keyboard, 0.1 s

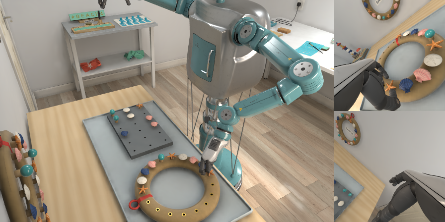R -225 285 1232, 0 100 0, -89 0 -45, 96, tips 15 -12 123, 21 106 124, 4 106 125. L 155 762 702, 0 100 -2, 56 1 83, 21, tips 17 -22 106, 17 -71 107, 7 -43 69. Base. Camera 820, 0 57 82, 100 0 0

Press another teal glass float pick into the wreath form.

L> a14 r4 w12 e1 x1
